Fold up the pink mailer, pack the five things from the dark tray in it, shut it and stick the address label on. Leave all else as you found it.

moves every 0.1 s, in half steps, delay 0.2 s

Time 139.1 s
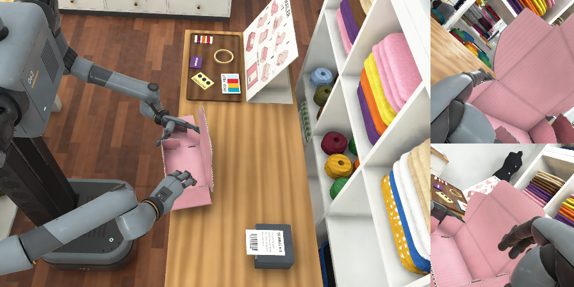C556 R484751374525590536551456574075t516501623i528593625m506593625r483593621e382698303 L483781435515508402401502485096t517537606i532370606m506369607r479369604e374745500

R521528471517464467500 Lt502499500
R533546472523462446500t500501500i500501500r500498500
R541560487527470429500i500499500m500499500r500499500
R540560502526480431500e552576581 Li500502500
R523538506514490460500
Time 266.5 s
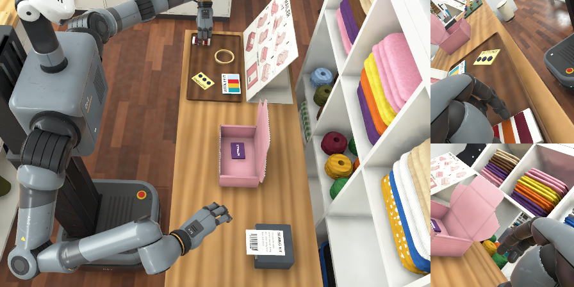C556 R510749350539586532566449556059t517509624i527585625m506585624r484585621e393749323 L498786581499600498489502599021t517481623i525432624m506456574r487460566e443721544

Lt501494499i500506499m500500497r500500498
Lt501494500i500507499m500500497r500499498
Lt500494499i499507498r500499498
Lm500500498r500500498
L499500502t500499499i500502499m500500501r500501500
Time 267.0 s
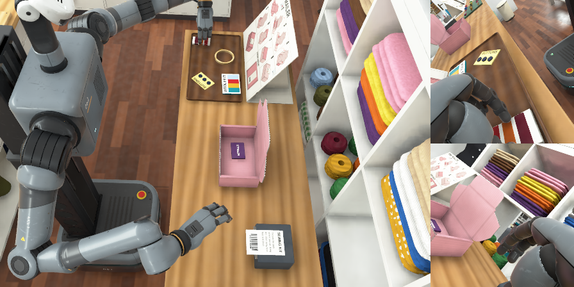C556 R510749350539586532566449556059t517509624i527585625m506585624r484585621e393749323 L498786581499600498489502599015t517476623i525435624m506456569r487459562e443721544

L499498502t500500501i500498500m500500504r500501503
L500498500t500508501i501488501m500500506r500501505
Lt500513501i501483501
Lt500514500i501488501r500500503
Lt500511500m500500501
Li500499500
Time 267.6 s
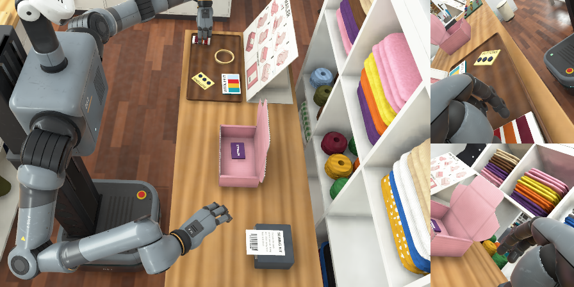C556 R510749350539586532566449556059t517509624i527585625m506585624r484585621e393749323 L498786581499600498489502599026t517483624i526424625m506456574r487460566e442721544

Lt500501500
Lt500498500
Lt500497500
Lt500497500
Lt500497500
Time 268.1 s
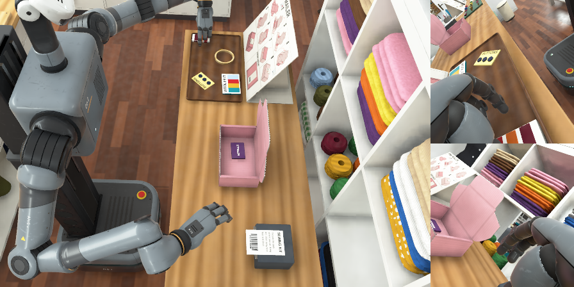C556 R510749350539586532566449556059t517509624i527585625m506585624r484585621e393749323 L498786581499600498489502599038t517492624i527419625m506456575r487460567e442721544

hold
Lt500498500
hold
hold
hold
